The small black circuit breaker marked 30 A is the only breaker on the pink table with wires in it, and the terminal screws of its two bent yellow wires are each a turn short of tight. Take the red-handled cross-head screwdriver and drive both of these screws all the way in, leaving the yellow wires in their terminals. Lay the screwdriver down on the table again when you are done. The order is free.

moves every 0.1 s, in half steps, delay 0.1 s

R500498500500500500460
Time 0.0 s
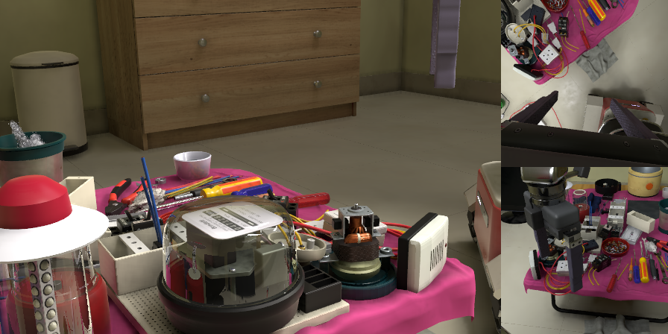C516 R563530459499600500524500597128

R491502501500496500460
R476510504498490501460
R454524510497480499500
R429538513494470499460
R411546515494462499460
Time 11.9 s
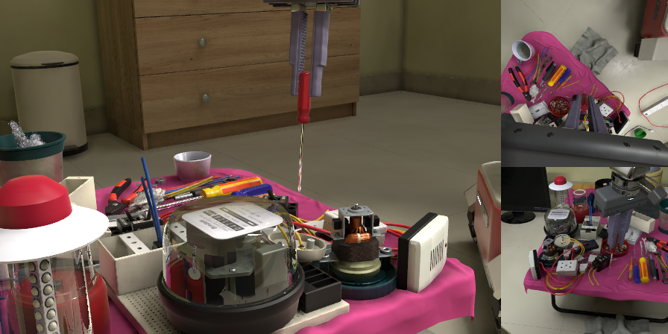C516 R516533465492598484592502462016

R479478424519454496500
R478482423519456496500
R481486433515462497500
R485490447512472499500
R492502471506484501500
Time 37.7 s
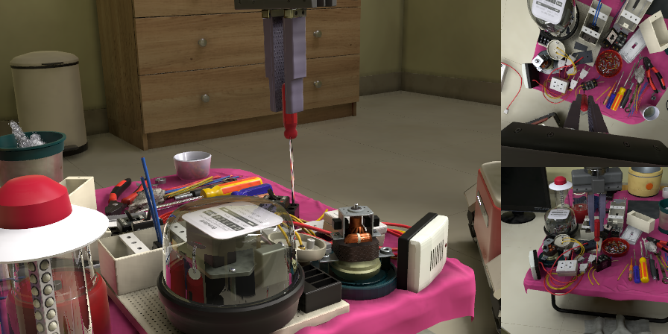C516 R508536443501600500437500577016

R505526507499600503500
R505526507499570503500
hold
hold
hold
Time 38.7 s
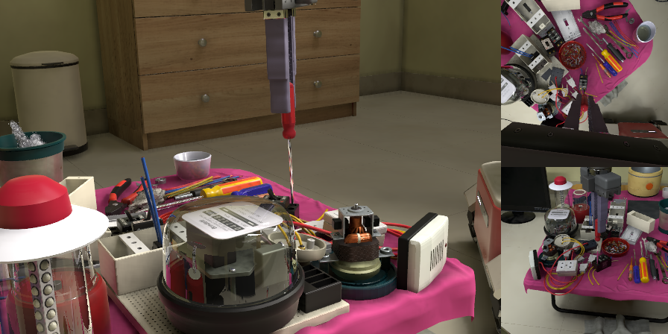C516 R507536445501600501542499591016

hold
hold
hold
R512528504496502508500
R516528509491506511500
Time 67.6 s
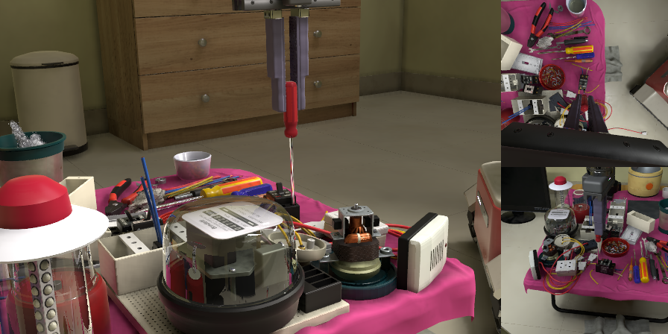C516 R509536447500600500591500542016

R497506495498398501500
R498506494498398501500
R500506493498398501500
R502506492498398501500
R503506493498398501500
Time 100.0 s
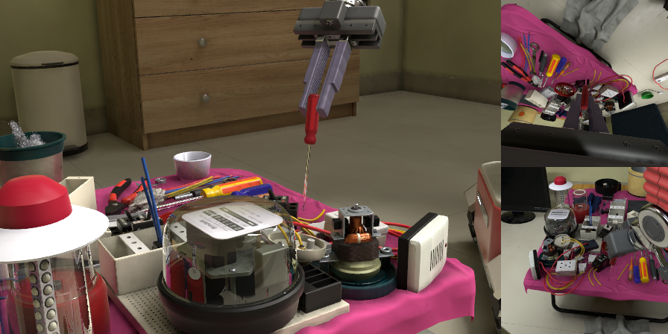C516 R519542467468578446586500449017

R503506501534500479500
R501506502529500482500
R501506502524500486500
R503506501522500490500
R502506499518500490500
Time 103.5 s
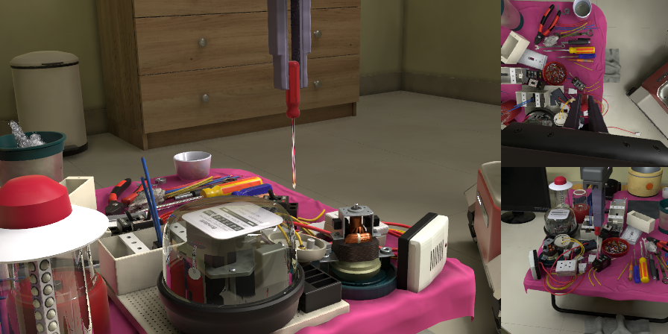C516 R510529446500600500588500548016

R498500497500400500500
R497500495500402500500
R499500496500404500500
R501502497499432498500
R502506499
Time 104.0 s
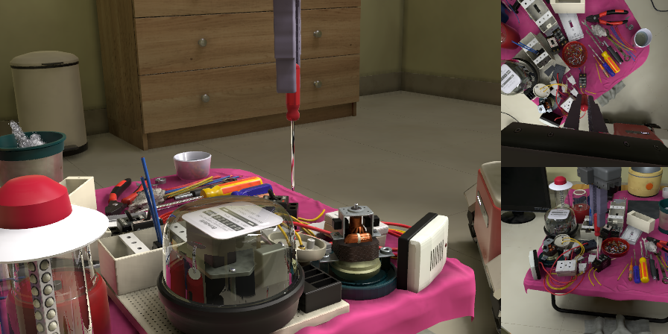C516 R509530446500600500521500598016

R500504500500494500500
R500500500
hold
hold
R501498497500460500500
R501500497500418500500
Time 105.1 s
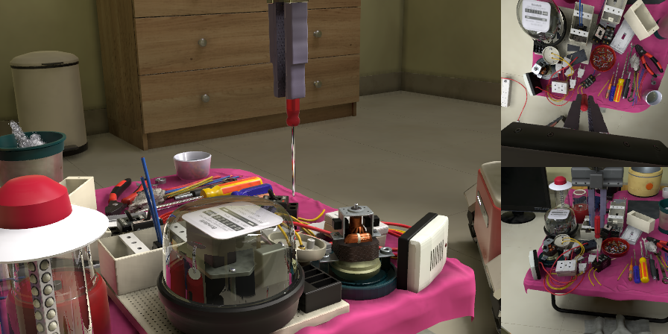C516 R509532445500600499437500578016

R503500498500398500500
R504500499500402500500
R503502501500432500500
R501506502500470500500
R500506500
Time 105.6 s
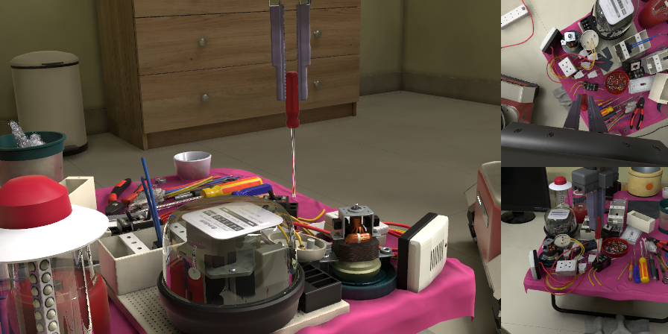C516 R510533445500600500400500507016

hold
hold
hold
R503506501
R503514501
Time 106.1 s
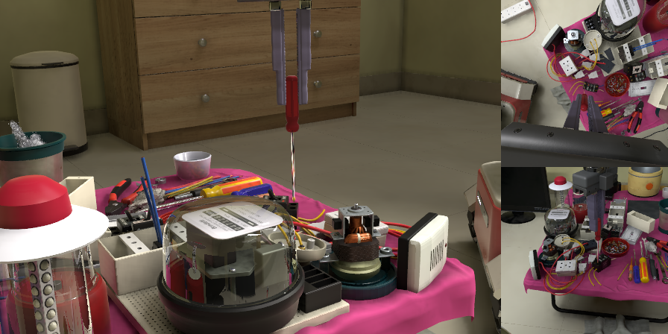C516 R510534445500600500400500504016

R503512501
R500502500498500501500
R500502500
hold
hold
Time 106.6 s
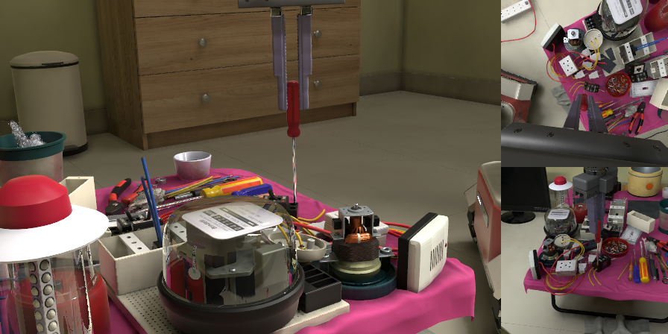C516 R510536445501600500400501504016

R499494498
R496490498
R497496499
R500506500
R503508501
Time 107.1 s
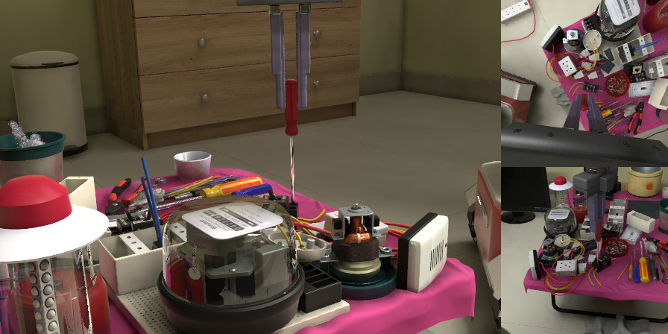C516 R510535445500600499400500504016

hold
hold
R503494501
R501490502
R500496500
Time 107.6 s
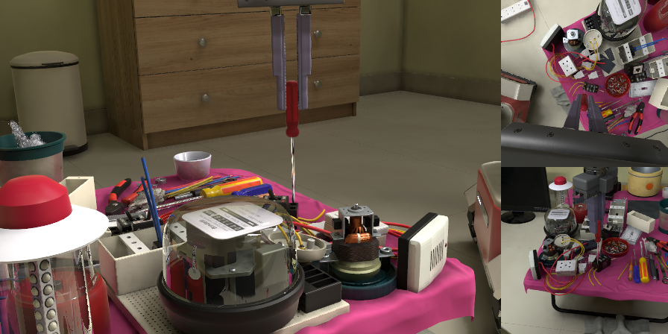C516 R510535445500600500400500504016

R500506500
R502508499
hold
hold
R503504501500476500500
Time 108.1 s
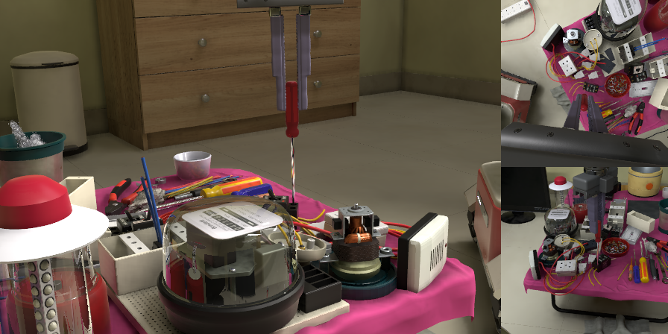C516 R510536445500600500400500504016

R503504501500454500500
R504504502498444501500
R504504502498448501500
R503504501500466500500
R503504501500486500500
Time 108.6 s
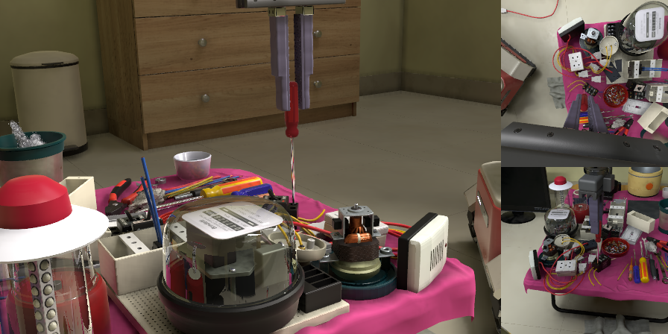C516 R510536445500600500406500467016

hold
hold
R503504501500490500500
R503504501500482500500
R503504501500484500500
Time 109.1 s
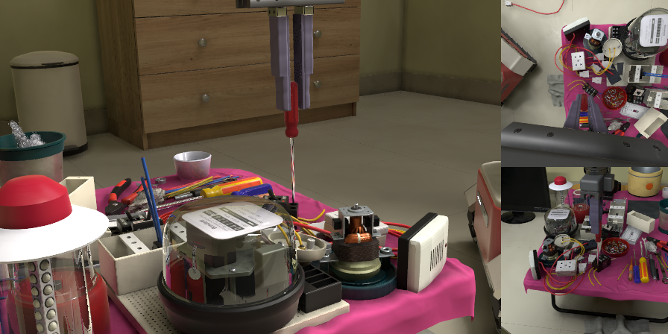C516 R510536445500600500408500461016

hold
hold
hold
R503504501500496500500
R503504501500490500500
hold
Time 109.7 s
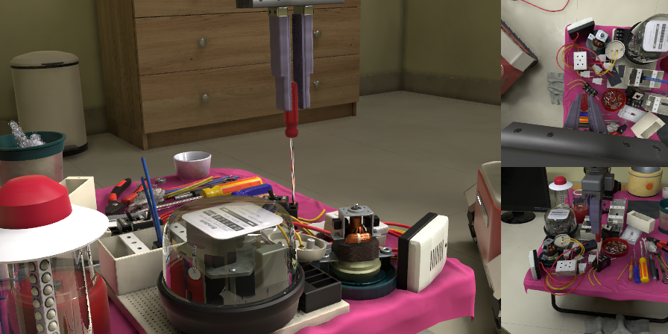C516 R510536445501600500410500456016

hold
hold
hold
R503504501500540500500
R500504500500580500500
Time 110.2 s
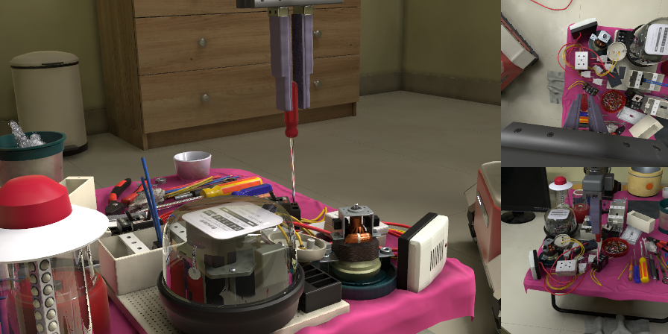C516 R510536445501600500412501453016

R500504500500600500500
R500504500501602502500
R500504500501602502500
R498504501500602500500
R499504503500602500500
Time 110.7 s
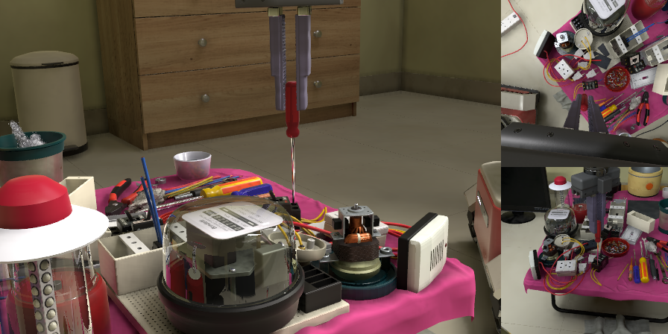C516 R510536444500600500405500531016

R499504503500602500500
R499504503501602502500
R501504504500604500500
R501504504500604500500
R501504504500602500500
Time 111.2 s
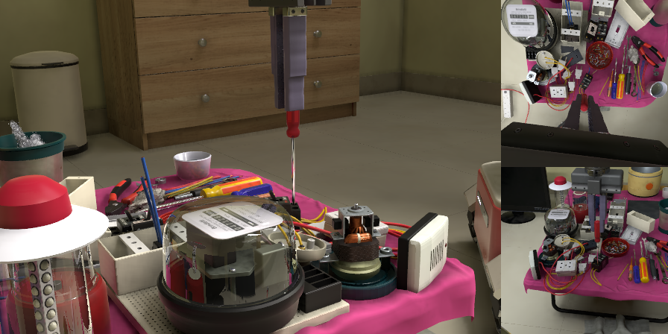C516 R509536445500600500465500594016

R502504503501602502500
R503504505501602502500
R503504505500604500500
R505504504500604500500
R504504502503602501500
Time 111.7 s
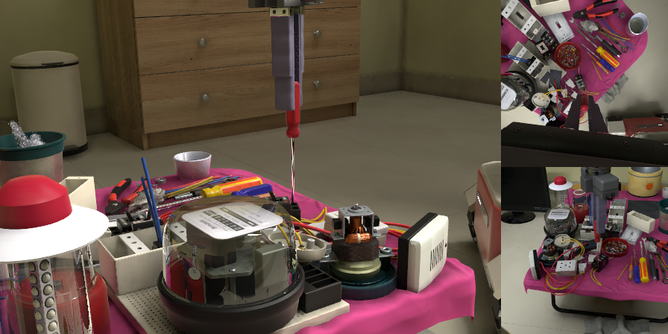C516 R509536446500600500552500585016

R506504501503602501500
R504502502500578500500
R504498502498542501500
R501498502500518500500
R500496500500512500500
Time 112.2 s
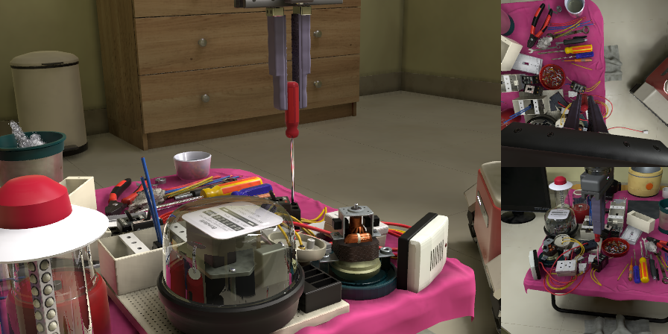C516 R510536446500600500595500530016

R500496500500512500500
R500496500500512500500
R500492500500508500500
R500490500
R500490500500476500500
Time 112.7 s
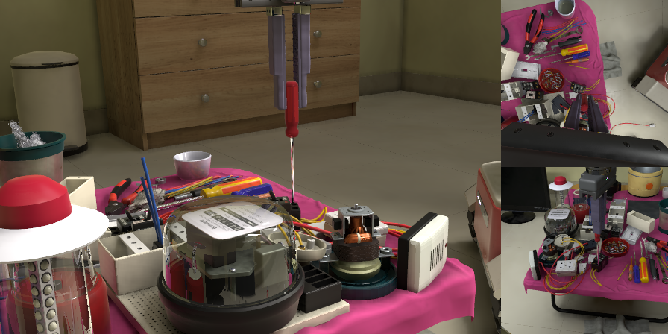C516 R510535446500600500598500520016

R499494498500436500500
R499496498500408500500
R499498498500400500500
R498498497499398498500
R498498497499398498500
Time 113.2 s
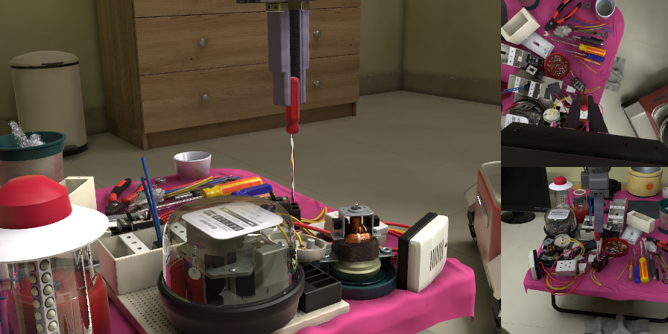C516 R509534446500600500572500569016

R498496497500400500500
R501496497498400501500
R502496496500398500500
R502498496500398500500
R502498496500398500500
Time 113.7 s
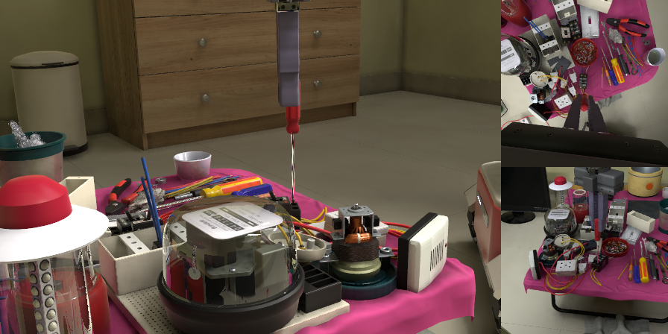C516 R509534445500600500490500599016

R501498497499398498500
R503496498499398498500
R503496498500398500500
R503496498498398501500
R504498499498398501500
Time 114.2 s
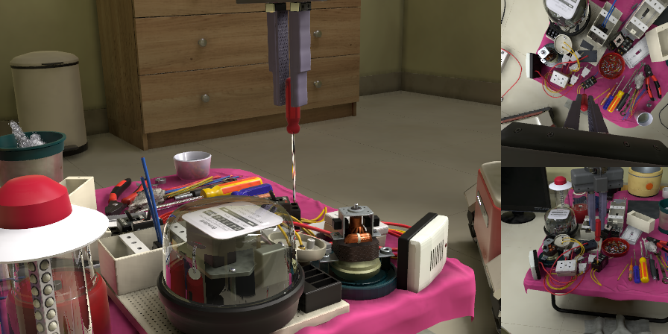C516 R510534445500600500415500553016

R503498501500400500500
R503496501500400500500
R504500499500410500500
R503506501500446500500
R503512501
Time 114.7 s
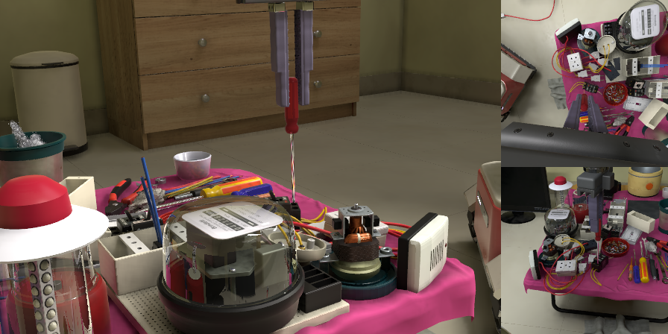C516 R510534445500600500405500468016

hold
R501502502498500501500
hold
hold
R499504498500540500500
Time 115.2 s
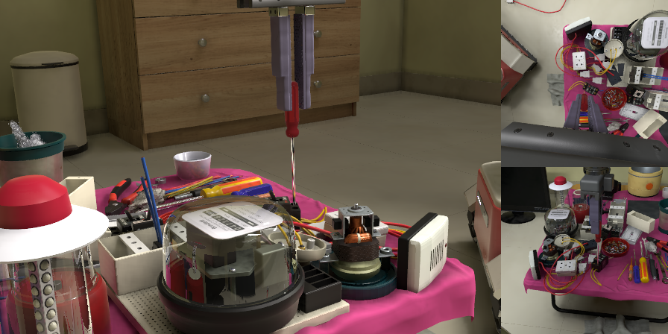C516 R511536445500600500408500460016

R499504498500580500500
R499504498500600500500
R498504501501602502500
R498504501500602500500
R498504501500602500500
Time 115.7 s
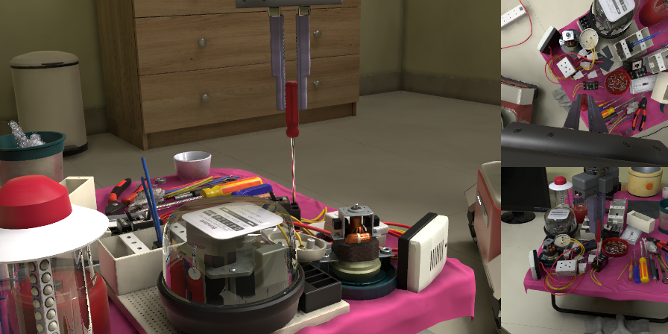C516 R510536445500600500402500521016

R499504503501602502500
R499504503501602502500
R499504503501602502500
R501504504500602500500
R501504504501600502500
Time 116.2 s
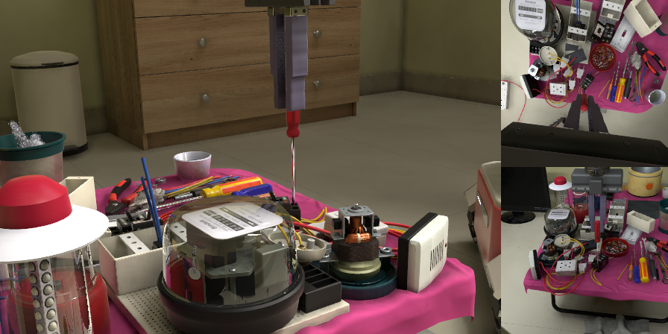C516 R509536445500600500455500589016

R501504504500602500500
R502504503501602502500
R503504505501602502500
R503504505500602500500
R503504505500602500500
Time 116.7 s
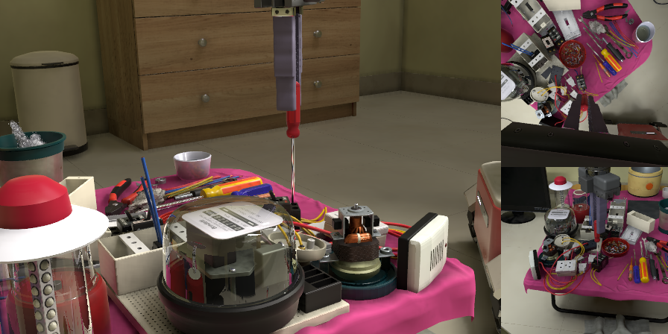C516 R509536446499600500541500591016

R505504504500602500500
R507504503501600502500
R504500502500576500500
R503490501500538500500
R500484500499488498500
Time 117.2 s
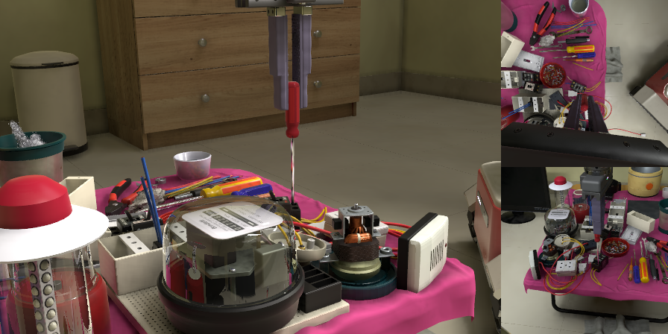C516 R510536446499600500595501532016

R496480498500440500500
R500486500500412500500
R508490502500402500500
R515494504500400500500
R522498504500400500500
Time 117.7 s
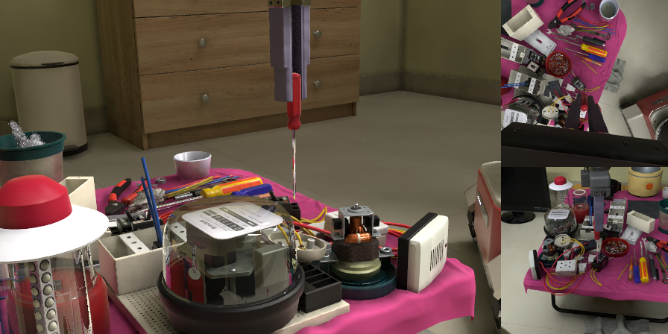C516 R510533447499600500568500573016

R528504505499400498500
R528508505501400497500
R525510505500402500500
R521512502500402500500
R516512501500400500500
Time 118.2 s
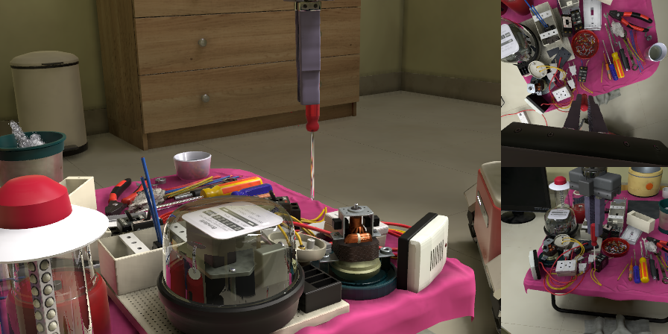C516 R516535448500600500486500599016

R510514500500400500500
R507512500500400500500
R504510499500400500500
R502508499500400500500
R502506499497402499500
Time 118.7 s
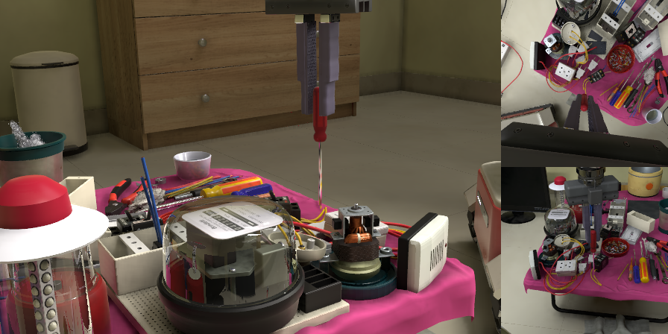C516 R519538448500600500414500551016

R503504498497402499500
R504502499500400500500
R503500501500412500500
R501498502500448500500
R501498502
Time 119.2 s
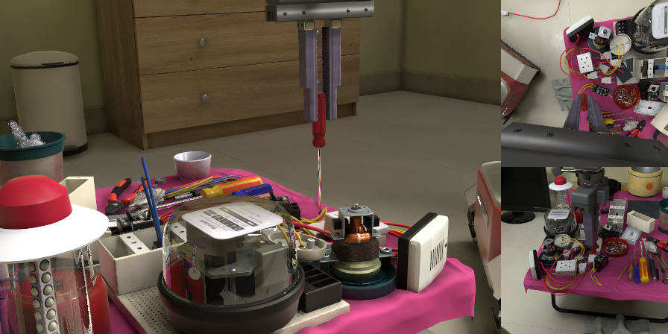C516 R520540447500600500405500468016

hold
R500496500500500500500
R500496500
hold
R500500500
R500506500
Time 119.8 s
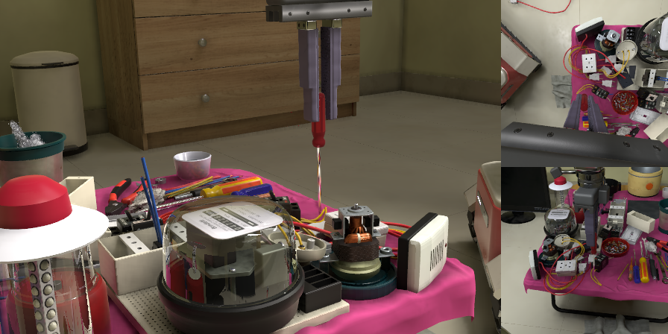C516 R520540448500600500408500461016

R500510500
R500508500
hold
R497498502
R495496503
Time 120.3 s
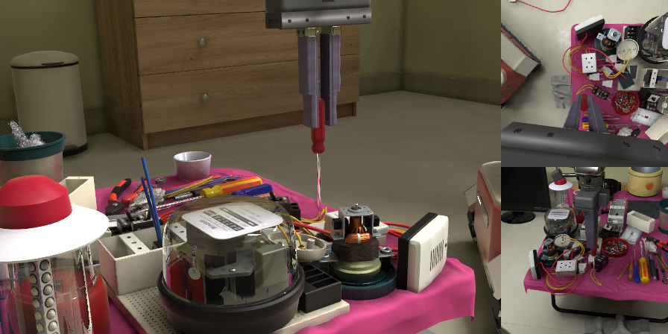C516 R520542448500600500408500461016

R495496503
hold
R501498502
R501498502
hold
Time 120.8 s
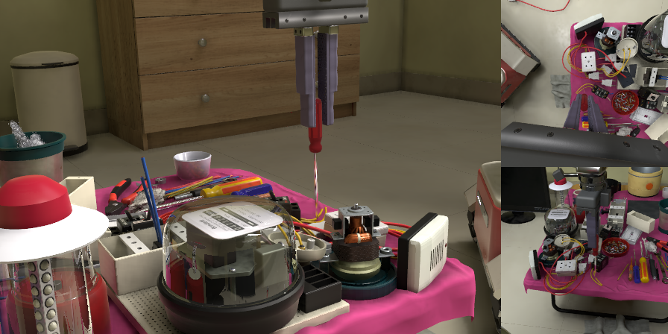C516 R519542448500600500408500461016

hold
R498498501
hold
R497498502
R497498502
hold
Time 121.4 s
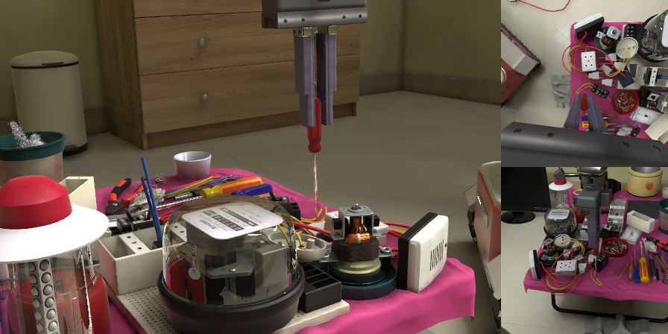C516 R518542449501600500408501461016

hold
hold
R498496501
R497496502
hold
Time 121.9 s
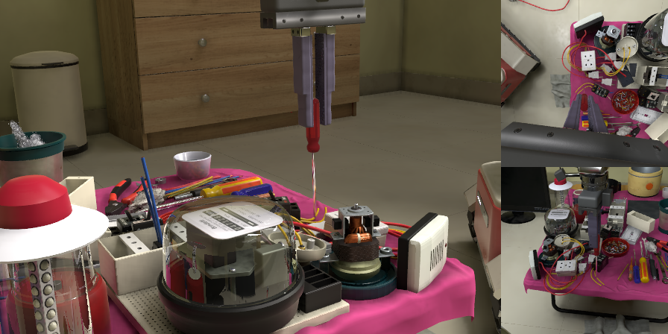C516 R518542449500600500408500461016

hold
hold
R502496499500498500500
R503492498500496500500
R503476498500496500500
R502462499500496500500
